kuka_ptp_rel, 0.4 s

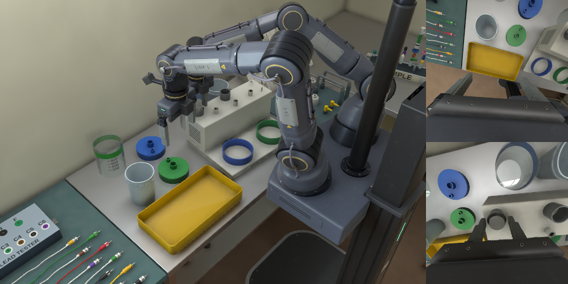R joints -35 68 3 55 -20 71 51, 526 135 176, 0 0 -100, -10 -100 0, 50. L joints 23 0 5 104 -20 71 -2, 350 379 317, 0 -1 -100, 17 -99 1, 110. Torso joints 580. Base. Camera -383 999 1121, 52 -54 -66, -72 -70 0

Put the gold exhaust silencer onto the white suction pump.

R: PTP_REL {A1 -0.43, A2 -1.51, A3 0.41, A4 -1.13, A5 0.09, A6 2.77, A7 -1.65}
